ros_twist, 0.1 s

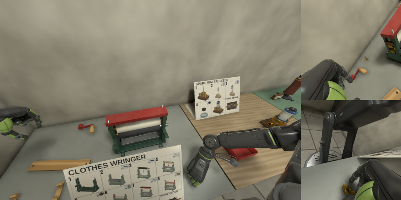R 205 -284 17, -1 0 -100, -59 81 1, 22, tips 15 21 124, 15 72 125, 6 44 74, -10 40 66, -22 39 59. L 434 343 338, 0 -1 -100, -91 42 0, 21, tips 15 -21 124, 15 -73 125, 6 -43 74, -10 -40 66, -21 -39 59. Base. Head -14 40. Camera 104 -21 671, 75 -19 -64, -25 -97 0

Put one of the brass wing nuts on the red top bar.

right_twist: {linear: {x: -0.006, y: -0.003, z: -0.004}, angular: {x: 0.00, y: 0.00, z: 0.00}}
right_gripper: {position: 0.022}
right_thumb: {thumb_x: 0.000, thumb_y: 0.000, thumb_z: 0.000}
right_index: {index_x: 0.000, index_y: 0.000, index_z: 0.000}
right_middle: {middle_x: 0.000, middle_y: 0.000, middle_z: 0.000}
right_ring: {ring_x: 0.000, ring_y: 0.000, ring_z: 0.000}
right_little: {little_x: 0.000, little_y: 0.000, little_z: 0.000}
left_twist: {linear: {x: 0.000, y: 0.000, z: 0.000}, angular: {x: 0.00, y: 0.00, z: 0.00}}
left_gripper: {position: 0.021}
left_thumb: {thumb_x: 0.000, thumb_y: 0.000, thumb_z: 0.000}
left_index: {index_x: 0.000, index_y: 0.000, index_z: 0.000}
left_middle: {middle_x: 0.000, middle_y: 0.000, middle_z: 0.000}
left_ring: {ring_x: 0.000, ring_y: 0.000, ring_z: 0.000}
left_little: {little_x: 0.000, little_y: 0.000, little_z: 0.000}
cmd_vel: {linear: {x: 0.000, y: 0.000}, angular: {z: 0.00}}
head: {pan: 0.00, tilt: 0.00}
